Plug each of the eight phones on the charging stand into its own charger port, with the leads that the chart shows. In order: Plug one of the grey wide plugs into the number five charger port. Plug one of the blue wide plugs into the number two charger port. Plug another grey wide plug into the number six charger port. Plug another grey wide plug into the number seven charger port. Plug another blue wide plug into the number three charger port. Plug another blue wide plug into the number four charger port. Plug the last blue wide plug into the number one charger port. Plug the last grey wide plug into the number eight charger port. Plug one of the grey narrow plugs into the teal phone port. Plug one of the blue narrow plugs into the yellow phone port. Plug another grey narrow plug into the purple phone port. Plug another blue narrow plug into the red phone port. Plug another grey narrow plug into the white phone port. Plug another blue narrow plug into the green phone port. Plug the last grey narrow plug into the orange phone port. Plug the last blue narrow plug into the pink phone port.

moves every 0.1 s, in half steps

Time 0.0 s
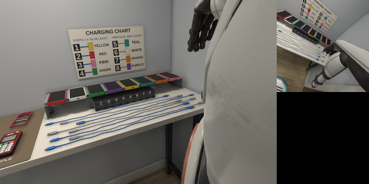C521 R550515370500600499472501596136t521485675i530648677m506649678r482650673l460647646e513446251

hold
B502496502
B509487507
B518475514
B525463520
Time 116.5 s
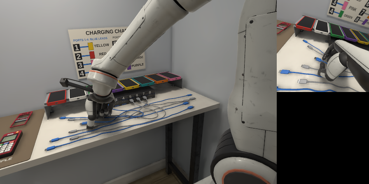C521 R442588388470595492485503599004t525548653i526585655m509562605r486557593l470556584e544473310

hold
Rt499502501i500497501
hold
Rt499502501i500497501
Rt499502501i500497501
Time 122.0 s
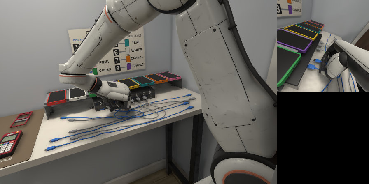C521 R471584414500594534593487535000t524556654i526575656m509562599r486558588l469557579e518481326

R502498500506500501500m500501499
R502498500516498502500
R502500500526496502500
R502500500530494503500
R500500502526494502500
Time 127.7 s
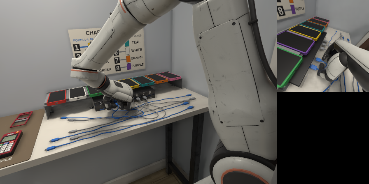C521 R469584417480593532590504543007t526545655i525585657m509562605r486557594l470555585e527477323

R506498501478490518500t499502501
R504496499485494511500t499503500
hold
hold
Rt500503500i500497500
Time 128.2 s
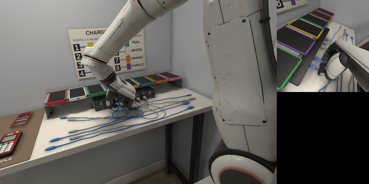C521 R468584416471594520587517546005t525548655i525585657m509562605r486557594l470555585e531476322

Rt500505500i501495500
Ri501495500
Rt500504500i501495500
Rt500504500i500495500
Ri500495500
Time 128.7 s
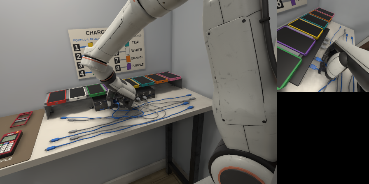C521 R468584416471594520587517546000t525554655i527578657m509562605r486557594l470555585e531476322

Rt500504499i500495499
Rt500505499i500499499
Rt500506499i500500499
Rt500506499
Rt501503498i501496498l500500499
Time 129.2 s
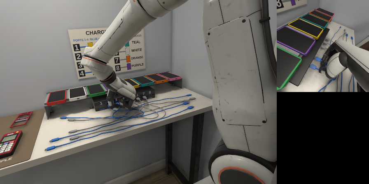C521 R468584416471594520587517546000t524557656i526578658m509562605r486557594l470555585e531476322

Rt502507495i502490495m500500497r500501497l500501497
Rt502513492i503485492m500499495r500500496l501500496
Rt502515491i503485491r500500496l501501496
R502498502t502516491i502485491m500500495r500500496l501501496
R498498508i501485491m500500495r500500496l501501496
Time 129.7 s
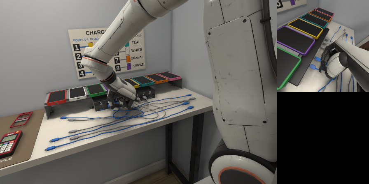C521 R469584416471594520588517545000t525560653i532573655m509561600r486557589l470556580e531476322

R495496515t502514493i498488493m500500496r500501496l501501497
R492496519m500500496r500501496l500501497
R492496517m500500496r500501496l500501497
R490496516m500500496r499501496l500501497
R489498514m500501497l500501497
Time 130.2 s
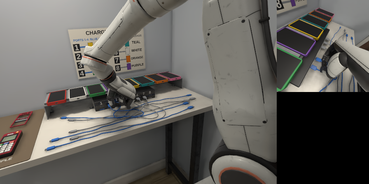C521 R468583417471594521588517545000t520561652i527574655m509561592r486558582l470558574e531476323

R491500514m500501497r499502498
R493500515
Rm500502498r500502499l500501499
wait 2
R495500513t506515493i503485492r500501499
R496502509i503485491
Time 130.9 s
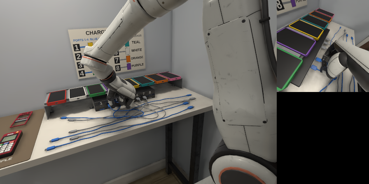C521 R468583417471593521588517545000t520561652i527574655m509564588r486561580l469560572e531476322

R496504507
R496504509t506515492i503484491
R495502511
R495500513
R495500511
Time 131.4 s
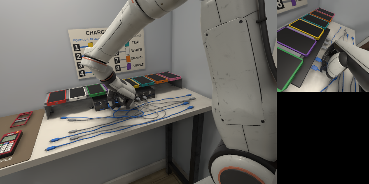C521 R468584418471593521588517545000t521561652i527573655m509564588r486561579l469560572e530477323

hold
R493498511
hold
hold
R499498504t506513493i502487492m500499502r500500501l501499501
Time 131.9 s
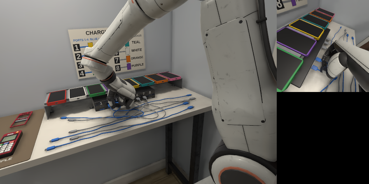C521 R468584418471593521588517545000t521561652i527573655m509564588r486561579l469560572e530477323

R502500500t505503497i501496496m500498507r500497504l501498505
R502500500t504492501i498507500m499499508r500499507l501497509
R500496500t503488502i497511501m499498511r500498508l501498507
R503484497t503490502i498511502m500499510l500499503
R506470491t501493501i498506501m500500507r500500503l500500502
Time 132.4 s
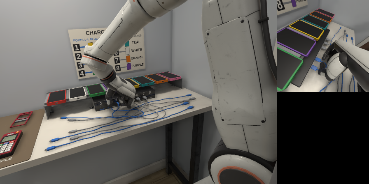C521 R468583417471594521587517546001t525550654i526584656m509561602r486558589l469556580e531476322

R513448480t500498500i499501500r500500503l500500502
R521436470500504500500t500501500l501500502
R540446468500516498500m500500501r500500503l501500502
R557464474498530498500r500499502
R561480483498538498500i500499500r500499502l500499502
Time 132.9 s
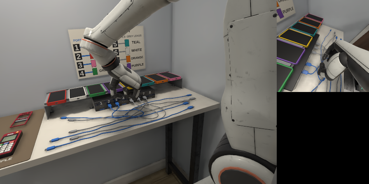C521 R478569410475594525593516532004t525549655i525586657m509561605r486558593l470556584e539474315

R559492491499538496500
R559498493499540496500
R559500493499540496500
R561500493499540496500
R559498493499538496500
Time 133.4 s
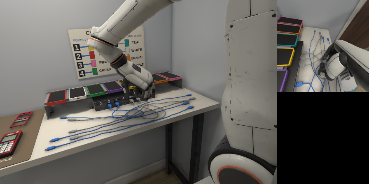C521 R494568409488594532599514497003t525549655i525585657m509561605r486557594l469555585e540474315

R559498493499540496500
R559500495499540496500
R559500495499540496500
R559500495497538495500
R559500495497538495500
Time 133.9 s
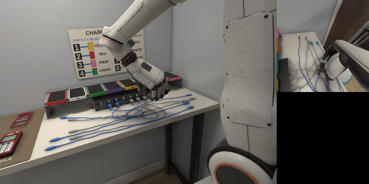C521 R511568407502595533592511462003t525549655i525585657m509561605r486557594l469555585e540474317

R558500497499540496500
R560500497499540496500
R560500497497540497500
R560502497497538497500
R560508499497538497500
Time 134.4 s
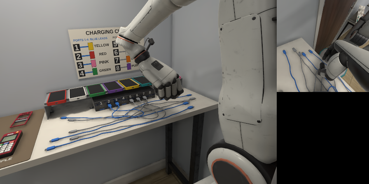C521 R527568406515595528573508432003t525549655i525585657m509561605r486557594l469555585e540475321

R561514501497540497500
R562520506499538496500
R559532509498536498500
R557540513498532498500
R546540514498524498500
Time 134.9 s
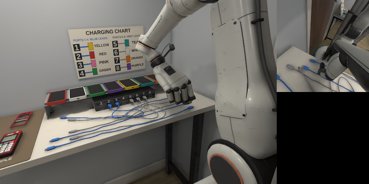C521 R543576407525595519546506411003t525549655i525585657m509561605r486557594l469555585e540477331

R532534511498516500500
R517518506500508500500
R506504501
hold
hold
hold
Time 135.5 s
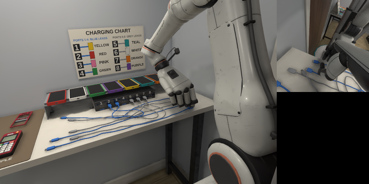C521 R546580409526595517541505409003t525549655i525585657m509561605r486557594l469555585e540478335

hold
R498498498
hold
hold
hold
R509522498500486500500
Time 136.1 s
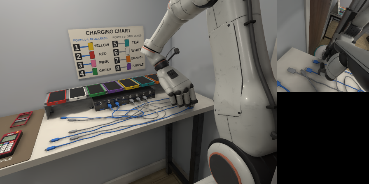C521 R546580409526595517541505409003t525549655i525585657m509561605r486557594l469555585e540478335

R516544500500474500500
R514544501500480500500
R508526502
R504512501
Rt499502500i500499501
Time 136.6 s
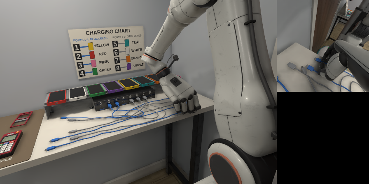C521 R549587409524595520552505415003t525549654i526584655m509561605r486557594l469555585e540478335

Rt499504500i500497501
hold
Rt500503501i500497502
Rt500502501i500497502
Rt500502501
